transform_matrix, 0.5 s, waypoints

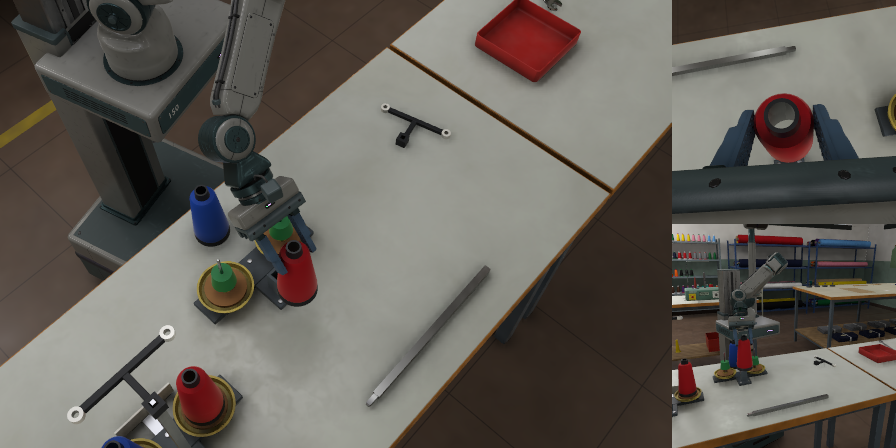R 595 -301 223, 62 -23 -75, -35 -94 0, 52. Base. Camera 911 -770 1264, -23 46 -86, 89 46 0
matrix: 0.704 -0.347 0.619 0.595 -0.259 -0.938 -0.232 -0.301 0.661 0.003 -0.750 0.223; gripper: 0.052
base: 0.000 0.000 0.000

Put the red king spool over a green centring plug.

matrix: 0.732 -0.220 0.645 0.522 -0.163 -0.976 -0.148 -0.220 0.661 0.003 -0.750 0.284; gripper: 0.042
